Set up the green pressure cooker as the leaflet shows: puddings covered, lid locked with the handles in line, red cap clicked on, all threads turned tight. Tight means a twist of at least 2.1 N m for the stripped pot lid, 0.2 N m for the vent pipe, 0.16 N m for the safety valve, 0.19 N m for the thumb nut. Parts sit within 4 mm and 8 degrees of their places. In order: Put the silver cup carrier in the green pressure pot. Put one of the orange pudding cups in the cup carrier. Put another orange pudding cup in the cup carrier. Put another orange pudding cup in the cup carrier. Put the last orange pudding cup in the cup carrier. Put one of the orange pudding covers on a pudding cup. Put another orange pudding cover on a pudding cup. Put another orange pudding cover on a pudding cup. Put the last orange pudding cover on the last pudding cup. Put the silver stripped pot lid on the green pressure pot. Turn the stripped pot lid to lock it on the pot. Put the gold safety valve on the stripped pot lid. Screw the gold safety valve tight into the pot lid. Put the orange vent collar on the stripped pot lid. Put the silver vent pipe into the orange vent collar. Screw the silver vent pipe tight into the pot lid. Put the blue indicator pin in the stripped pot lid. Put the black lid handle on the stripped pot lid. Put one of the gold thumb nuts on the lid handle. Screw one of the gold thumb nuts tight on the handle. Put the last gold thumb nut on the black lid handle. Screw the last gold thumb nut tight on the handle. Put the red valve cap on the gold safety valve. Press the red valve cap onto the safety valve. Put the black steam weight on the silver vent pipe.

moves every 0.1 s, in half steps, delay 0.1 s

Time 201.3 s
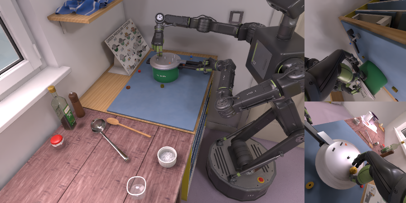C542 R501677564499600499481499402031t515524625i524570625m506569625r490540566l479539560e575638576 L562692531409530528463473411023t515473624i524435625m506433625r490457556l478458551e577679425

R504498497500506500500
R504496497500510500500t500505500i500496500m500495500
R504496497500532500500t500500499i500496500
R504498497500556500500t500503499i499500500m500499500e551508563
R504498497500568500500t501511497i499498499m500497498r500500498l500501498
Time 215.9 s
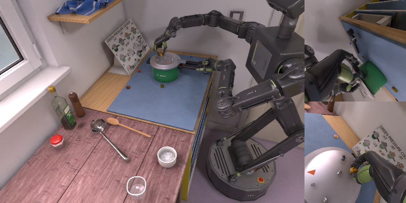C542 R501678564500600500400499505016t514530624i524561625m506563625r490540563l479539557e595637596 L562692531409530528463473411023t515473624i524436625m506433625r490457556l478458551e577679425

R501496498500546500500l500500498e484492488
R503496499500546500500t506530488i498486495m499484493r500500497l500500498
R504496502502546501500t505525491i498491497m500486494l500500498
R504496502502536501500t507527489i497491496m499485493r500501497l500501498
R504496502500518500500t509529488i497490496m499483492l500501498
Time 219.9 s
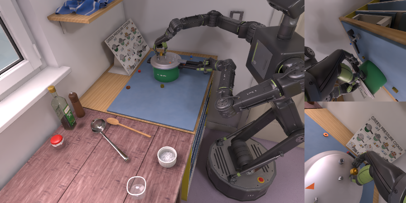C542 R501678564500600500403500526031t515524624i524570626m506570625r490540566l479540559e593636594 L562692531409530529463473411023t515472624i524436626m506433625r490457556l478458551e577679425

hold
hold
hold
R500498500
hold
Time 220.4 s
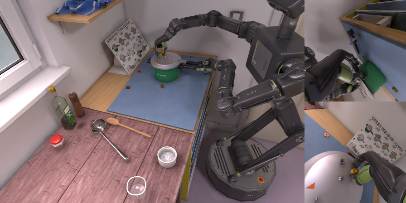C542 R501677564500600500403500526031t515524624i524570626m506570625r490540566l479539560e593636594 L562692530409530529463473411023t515472624i524436626m506433625r490457556l478458551e577679425

hold
hold
Rt500506500i500493500m500494500
Rt500512500i500488500m500488500
Rt500503500i500495500m500497500
Rt501508497i499500498m500500498r500500499l500500499
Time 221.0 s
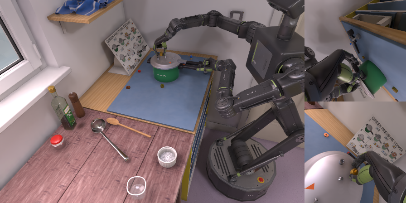C542 R501677564500600500403500526023t515526625i524564626m506564625r490540566l479539560e593636594 L562692530409530529463473411023t515472624i524436626m506433625r490457556l478458551e577679425

Rt502520493i498497497m500496496r500500497l501500497
Rt503531487i498490495m500489494
Rt503530487r500500497l501501497
R500496500t502530488i499491498m499486495r500500497l501501497
R500496500502504501500i499493498m499486494r500500497 Lt499488497i499504499
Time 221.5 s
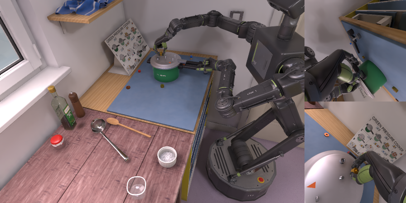C542 R501678564500600500403500526014t516531623i522557622m507564624r490540564l479539557e593636594 L562692530409530528463473411023t515472624i524436626m506433625r490457556l478458551e577678425

R504494506502520501500i499493498m499484494r500500497l500500498
R508496511500536500500t501530487i499493497m499483493r500500497l500500498
R507496508500546500500i499492497l500500498
R506496505500548500500m498480492r500501497l500501498e477492480
R506496505500548500500e477492480
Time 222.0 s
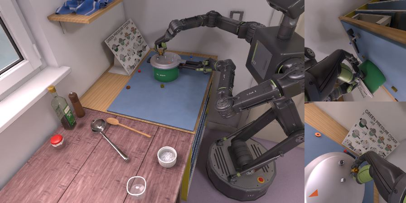C542 R501678564500600500411500546011t515533623i522555622m507565625r490540559l479540553e590636592 L561692530409530528463473411023t514473624i524436626m506433625r490457556l478458551e577679425

R508496506501546498500t505530488i499494498m499479491l500501499e474496476
R506496505501530498500t507529488i499493498m499477490r499501499l500501499
hold
hold
Rt508528488m502477489r500502499
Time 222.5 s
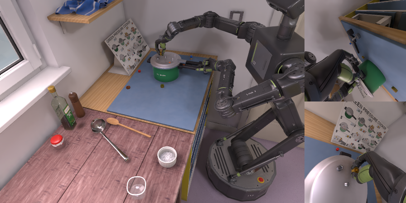C542 R501678564500600500428500570010t512534623i523553623m503566626r490541557l478541551e586635588 L562692530409530528463473411023t514473624i524436626m506433625r490457556l478458551e577679425

Rt506521492i499496498m503481492r500501499 Lt499490497i500502499m500506498
Rt502507498i500499499m502494498r500500499 Lt500497500i500501500m500502500
Rt500499500i500501500m499501500r500499501 Lt500501500i500499500m500499500
Rt500497500i500503500m499503500 Lt500503500i499497500m500497500
Rt500496500i500505501m499505500 Lt500505500i499495500m500495500
Rt501491500i501513501m501507499r500499504l500499504 Lt500516500i499481500m500483500r500502504l501502502
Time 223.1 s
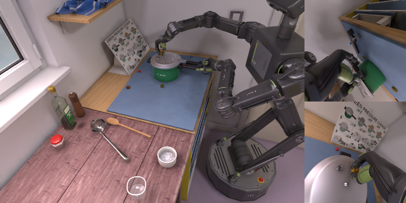C542 R501678564500600500428500570015t512531624i524555623m502569626r490542557l478541551e586635588 L562692530409530528463473411028t515475624i524434626m506430625r490457556l478458551e577679425

Rt502493500i501516502m502507499l500499503 Lt500522500i499473499m500475500l501503503
Rt502495501i500517502m503502500l501498506 Li499474498m500483500r500502507l501502505
Ri499507501m503496500r500499505l500500503 Li500489499r500500504
Ri499500500l500500503 Li500499500r500500502l500500503
R502492496t501500500i500496500r500500504l500500502 L505498494i501504501r500500502
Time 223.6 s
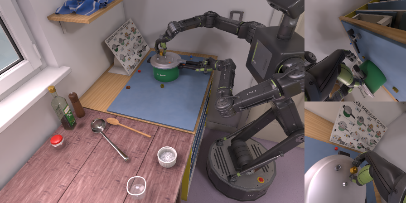C542 R502678566500600500429500571035t514523624i524573625m505574625r490540561l479540556e586635588 L562692531409530528463473411075t515497625i523405625m506408625r490459562l479461556e577678425

R502468496i500497500r500500502 L528490489r500500502l500500502
R503440499 L552482481i500501500r500500502
R504430497r500500501l501500501 L561472463500494496500r500500502l501500502
R504438497 L554468444497484487500
R504462497 L529466423497474479500r500501501
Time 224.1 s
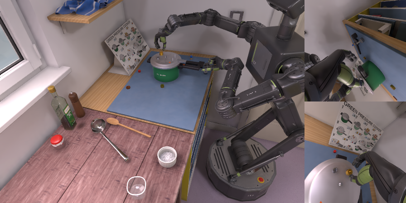C542 R502668565500600500429500570031t515524624i524570625m506570625r490540566l478540559e585632587 L571689526409531527464473410075t515498624i524409625m506408625r490459565l479461559e578680425

R501486498l500499501 L506464407497464470500r500501501
L490464397497460465500
L486464393500458464500
L483466389502456463500e480466459
L484466387502456463500e463428435
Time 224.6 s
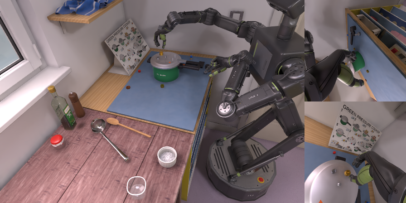C542 R502663565500600500429500570031t515524624i524570625m506570625r490540566l479539560e585630587 L572680497419559496490479403075t515498624i524409625m506408625r490460566l479461559e578681421

L482462387504458464500e467412413
L482462387509458464500e482408391
L482464387511458463500e504404370
L483464385513460464500e530422367
L483462385517460466500e552458376
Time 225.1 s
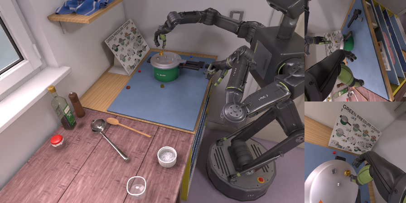C542 R502663565500600500429500570031t515524624i524570625m506570625r490540566l479539560e585630587 L568671466450583475522484404075t515498624i524409625m506408625r490460566l479461559e573659394

L482464387518460469500
L481466384520462469500
L481468384521462470500
L484468383523462471500
L484468383524464474500
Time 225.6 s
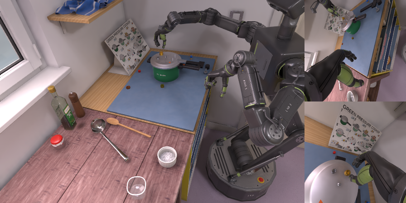C542 R502663565500600500429500570031t515524624i524570625m506570625r490540566l479539560e585630587 L564663438483596479550490414075t515498624i524409625m506408625r490460566l479461559e592653364

L484468383526464475500
L484470383528464476500
L485472386528466480500
L487472391528468485500
L489474401527470486500
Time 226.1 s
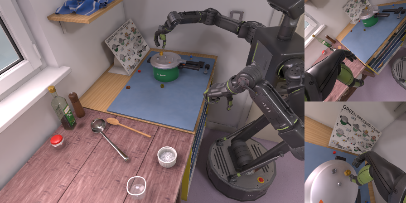C542 R502663565500600500429500570031t515524624i524570625m506570625r490540566l479539560e585630587 L560655407509600503574495433075t515498624i524409625m506408625r490460566l479461559e618650347

L491478413524474487500
L492480425521478490500
L495484437517482493500
L499490466509490495500
R504498502 L500496491
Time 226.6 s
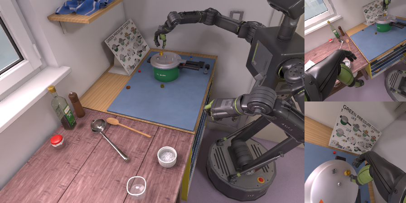C542 R502663565500600500429500570031t515524624i524570625m506570625r490540566l479539560e585630587 L557649385516594529588499452075t515498624i524409625m506408625r490460566l479461559e631645343

hold
L503498504
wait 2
L504498502
R501498503 L503500504
hold
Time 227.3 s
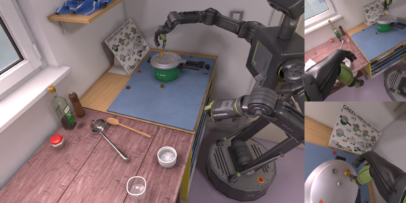C542 R502663565500600500429500570031t515524624i524570625m506570625r490540566l479539560e585630587 L557649384517594530588499453075t515498624i524409625m506408625r490460566l479461559e631645343

hold
hold
Ri500502501m500499500
Rt500492501i499511502m499492496
Rt500479502i497523502m499481479
Rt500473500i495526499m499475460
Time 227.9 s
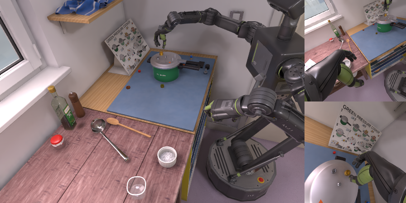C542 R502663565500600500429500570036t515520625i523577627m506565623r490540566l479539560e585630587 L557649384517594530588499453075t515498624i524409625m506408625r490460566l479461559e631645343

Rt501472497i495524496m500483458
Rt500482497i494514496m500495475
Rm501498491
Rm501500495
hold
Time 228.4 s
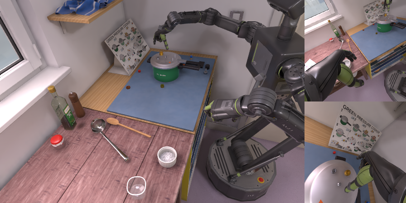C542 R502663565500600500429500570071t515488623i515605624m506543578r490540566l479539560e585630587 L557649384517594530588499453075t515498624i524409625m506408625r490460566l479461559e631645343

hold
Rm500500499
B502502501
B508509507
B516519515
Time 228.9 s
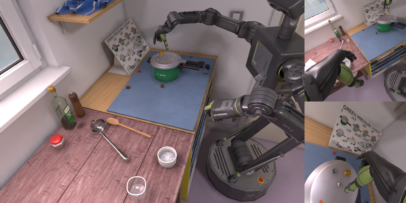C542 R502663565500600500429500570072t515488623i515605624m506544574r490540566l479539560e585630586 L557649384516594529588499453075t515498624i524409625m506408625r490460566l479461559e631645343

B524529522
B531538528
B536544533
B538546535
B538546534
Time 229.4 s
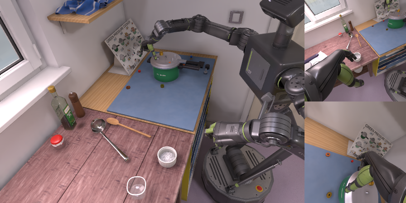C542 R478663528500600500422500563072t515488623i515605624m506544574r490540566l479539560e562630562 L552649353513594531593499463075t515498624i524409625m506408625r490460566l479461559e630645324

B535543532
B530537528
B524529522
B516519515
R504498511 B507508507
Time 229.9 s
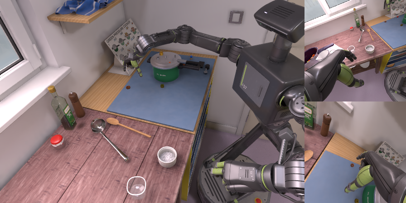C542 R459663487500600501416500554072t515488623i515605624m506544574r490540566l479539560e537630529 L550650321510594533596499473075t515498624i524409625m506408625r490460566l479461559e631645299

hold
hold
hold
hold
hold
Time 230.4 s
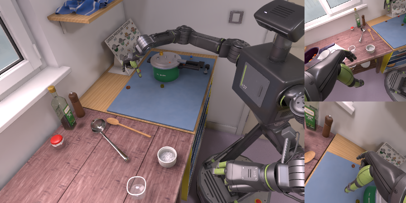C542 R458663487500600500416500554072t515488623i515605624m506544574r490540566l479539560e535630526 L551649322510594532596499473075t515498624i524409625m506408625r490460566l479461559e632645297

hold
hold
hold
hold
hold
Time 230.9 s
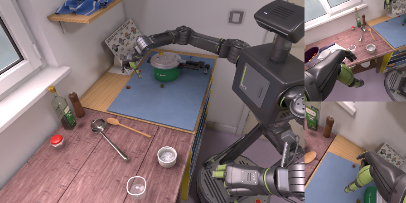C542 R458663486500600500416500554072t515488623i515605624m506544574r490540566l479539560e534630525 L550649321510594532596499473075t515498624i524409625m506408625r490460566l479461559e631645297

hold
hold
R494502517500506500500t500514501i500485501
R488510539500514500500t500516500i500482497
R483532552500520500500t500515498i500484494
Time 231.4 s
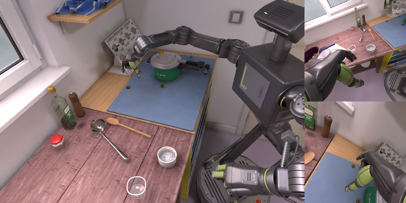C542 R457664488500600500417500556060t515495624i515597625m506544574r490540566l479539560e534630525 L550649321510594532596499473075t515498624i524409625m506408625r490460566l479461559e631645297

R479554556500522500500t500510492i501486483
R476570562499524502500t501512485i501489486
R474578567499528502500t501510486i500497493
R474584572500530500500t500505491i500498498
R474584572500528500500t499501498e488528483
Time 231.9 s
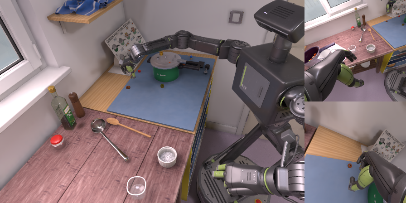C542 R450681505500600500433500574031t516515609i516578609m506544574r490540566l479539560e534637526 L550649321510594532596499473075t515498624i524409625m506408625r490460566l479461559e631645297

R476578566499526502500t499503500i501493497m500500499r500500499l500501499e487526480
R478568558501524503500t500503499i500499500m500499500r500501500e486528473
R482564549502520501500t501505499i501496499m500500499r500500499e486530469
R485558539499516502500t501501499i500502501m500500501r500500501e486528469
R491552527499510502500t501500499l501499501e488524474
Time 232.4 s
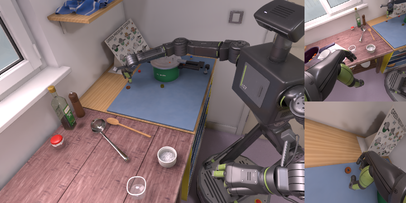C542 R443702521500600499451501587024t516519607i517573607m506543574r490540566l478540559e531645520 L550649321510594532596499473075t515498624i524409625m506408625r490460566l479461559e632644297

R496542518502506501500
R500524509502504501500
hold
hold
hold
hold
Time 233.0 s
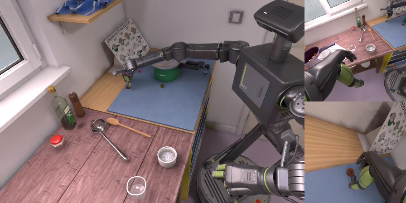C542 R442710524500600500455500589026t516519606i517575608m506544575r490540567l479539560e529649516 L550649321510594532596499473075t515498624i524409625m506408625r490460566l479461559e631645297

hold
R501498498
hold
hold
hold
R504518500
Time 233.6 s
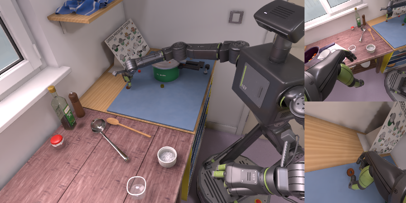C542 R442710524500600500455500589026t516519606i517575608m506544575r490540567l479539560e529649515 L550649321510594532596499473075t515498624i524409625m506408625r490460566l479461559e631645297

R504538500
R503540499
R502530501
R502516501
hold
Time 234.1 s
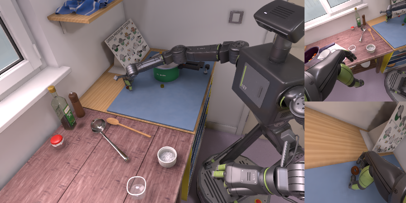C542 R442718524500600500455500589026t516518606i517575607m506544575r490540567l479539560e529653513 L550649321510594532596499473075t515498624i524409625m506408625r490460566l479461559e631645297

hold
Ri499501501
Rt500505500i500496501
hold
Ri501495501
Ri500495500
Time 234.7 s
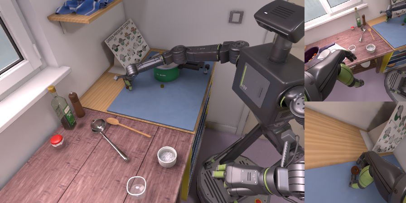C542 R442718524499600500455499589021t516523606i516574607m506544575r490540567l479539560e529653513 L550649321510594532596499473075t515498624i524409625m506408625r490460566l479461559e631645297

hold
Rt500502500i500495500
Rt501502500
Rt501502500i501495500
Rt501503500
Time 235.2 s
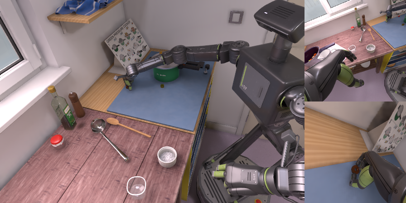C542 R442718524499600500455500589016t517525606i517569607m506544575r490540567l479539560e529653513 L550649321510594532596499473075t515498624i524409625m506408625r490460566l479461559e631645297

Ri501496501
Rt501503500i500500501
Rt500500499i500499500m500500499r500500499l500500499
Rt500502499i500497499m500500497r500500497l500500498
Rl501500497
Rt500503499i500496499m500500497r500500497
R503494499m500500497r500500497l501500497
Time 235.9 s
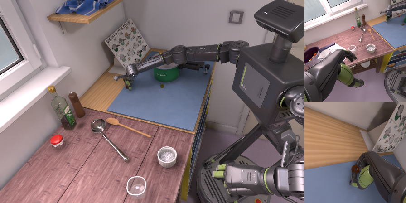C542 R442718524499600500455500589013t517527606i517566607m506544572r490540564l479539558e529653513 L550649321510594532596499473075t515498624i524409625m506408625r490460566l479461559e631645297

R503486499m500500497r500500497
R504480500m500500497r500500497l500500497
R504474500
R507458499m500500497r500501498l500501498
R513440497
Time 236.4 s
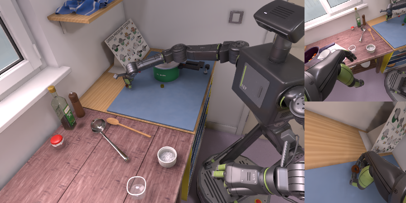C542 R442714524500600500455500589013t517527606i517566607m506544568r490540560l479539554e529652515 L550649321510594532596499473075t515498624i524409625m506408625r490460566l479461559e631645297

R521428493
R529420487t500502499i501496499m500501498r499501499l500501499e514458536
R534412485
R539406484
R540402482r500501499
